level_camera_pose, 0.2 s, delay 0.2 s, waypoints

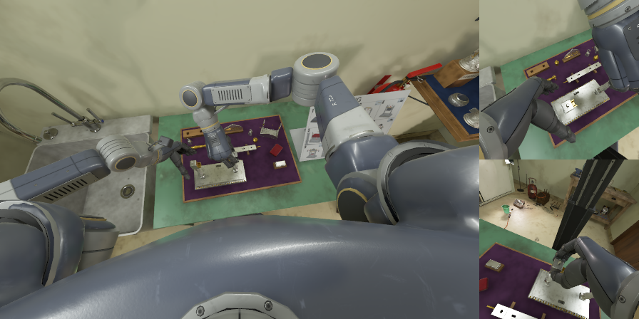R -20 527 231, 34 94 5, 14 0 -99, 17, tips 15 30 124, 24 61 126, 6 62 125, -11 43 56, -22 42 51. L -181 550 212, 45 85 -27, 2 -31 -95, 96, tips 15 12 123, 21 -106 124, 4 -106 125, -13 -107 122, -28 -104 102. Base. Head -9 67. Camera 752, 0 92 38, 100 0 0
R495632308534594505514500401017t500500500i500500500m500500500r500500500l500500500 L455638303545585473502469405096t500500500i500500500m500500500r500500500l500500500 B500500500 E500500

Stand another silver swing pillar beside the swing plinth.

R495632308535594504513499401003t501518495i498492497m500492497l501499501 L454637303544586474502470405096
